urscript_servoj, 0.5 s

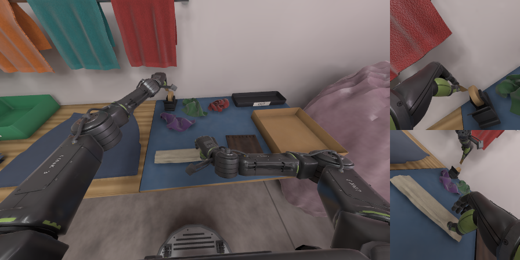R joints 58 38 -85 129 8 -79 77, 437 -44 852, 30 9 -95, 91 26 31, 31, tips 15 23 125, 21 70 125, 4 70 126, -13 71 122, -27 73 109. L joints 81 8 -82 27 32 -18 50, 837 135 964, 60 -5 -80, -80 8 -60, 0, tips 13 -41 125, 16 -53 126, 6 -45 63, -10 -43 56, -22 -41 51. Torso joints 374. Base. Head -3 46. Camera 104 -4 1344, 69 -4 -72, -5 -100 0
servoj([1.0082, 0.6554, -1.4793, 2.2537, 0.1333, -1.3712, 1.3450]) # right
rq_move(172) # right
set_thumb([0.015, 0.023, 0.125]) # right
set_index([0.021, 0.070, 0.125]) # right
set_middle([0.004, 0.070, 0.126]) # right
set_ring([-0.013, 0.071, 0.122]) # right
set_little([-0.027, 0.073, 0.109]) # right
servoj([1.4188, 0.1376, -1.4262, 0.4698, 0.5573, -0.3086, 0.8703]) # left
rq_move(255) # left
set_thumb([0.013, -0.041, 0.125]) # left
set_index([0.016, -0.053, 0.126]) # left
set_middle([0.006, -0.045, 0.063]) # left
set_ring([-0.010, -0.043, 0.056]) # left
set_little([-0.022, -0.041, 0.051]) # left
set_torso([0.374])
set_base([0.000, 0.000, 0.0000])
set_head([-0.0507, 0.8051])

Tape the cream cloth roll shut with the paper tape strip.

rq_move(171) # right
set_index([0.021, 0.069, 0.125]) # right
set_middle([0.004, 0.070, 0.125]) # right
servoj([1.4479, 0.1538, -1.4532, 0.5001, 0.6448, -0.3444, 0.8175]) # left
set_thumb([0.017, -0.065, 0.116]) # left
set_index([0.021, -0.029, 0.115]) # left
set_middle([0.006, -0.045, 0.062]) # left
set_little([-0.021, -0.041, 0.051]) # left
set_base([0.000, 0.000, 0.0002])
